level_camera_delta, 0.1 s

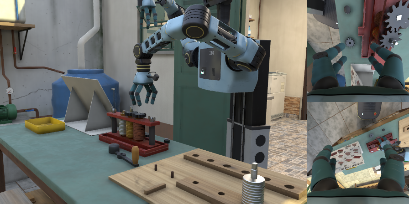R -27 -166 1467, 0 100 0, 31 0 -95, 112, tips 19 -66 131, 19 66 131, -19 66 131, -19 -66 131. L -44 190 1239, -1 100 1, -73 0 -68, 56, tips 18 36 130, 19 -36 131, -19 -36 131, -19 36 131. Base. Camera 363, 0 15 99, 100 0 0

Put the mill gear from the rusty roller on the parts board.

R500500500500500500500 L494478441500500499501i500500500m500500500r500500500 B500500500
